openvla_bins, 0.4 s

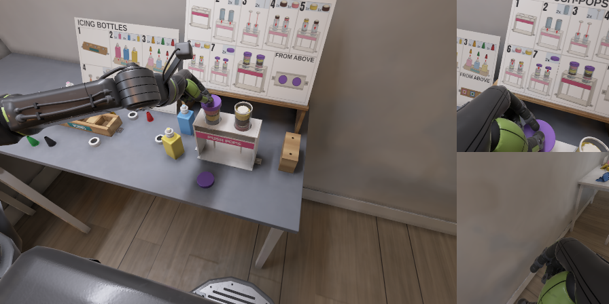R 568 -16 447, -4 1 100, 100 -4 4, 26, tips 15 18 124, 15 75 126, 6 43 74, -10 40 66, -21 39 59. L -54 -143 584, 64 29 71, 28 77 -57, 0, tips 18 -38 122, 17 -55 123, 6 -44 72, -10 -40 64, -21 -39 58. Base. Head 15 52. Camera 1393, 0 -61 -79

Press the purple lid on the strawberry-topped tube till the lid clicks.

128 128 129 128 128 128 69 128 128 128 128 128 128 128 128 128 128 128 128 128 128 128 128 123 122 128 128 128 0 128 136 131 128 121 131 128 128 126 128 128 126 128 128 127 128 128 128 128 128
